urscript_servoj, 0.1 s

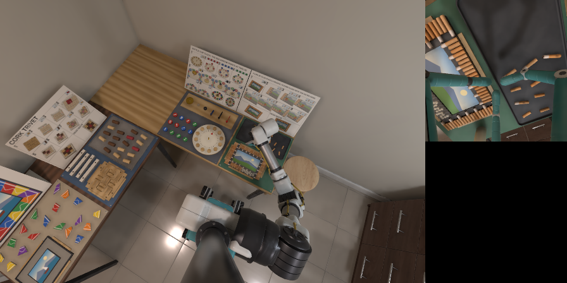R joints 29 16 -48 97 31 -105 109, 518 -83 22, 2 -3 -100, 50 -86 3, 19, tips 0 -15 168, 14 7 168, -14 8 167. Torso joints 485. Camera 28 16 1178, 33 15 -93, 39 -92 0
servoj([0.5044, 0.2860, -0.8342, 1.7007, 0.5332, -1.8293, 1.9037])
rq_move(228)
set_thumb([0.000, -0.015, 0.168])
set_index([0.014, 0.007, 0.168])
set_middle([-0.014, 0.008, 0.167])
set_torso([0.485])

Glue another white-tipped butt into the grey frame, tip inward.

servoj([0.5035, 0.2199, -0.7410, 1.5781, 0.4875, -1.8114, 2.1212])
set_thumb([0.000, -0.016, 0.168])
set_middle([-0.014, 0.008, 0.168])
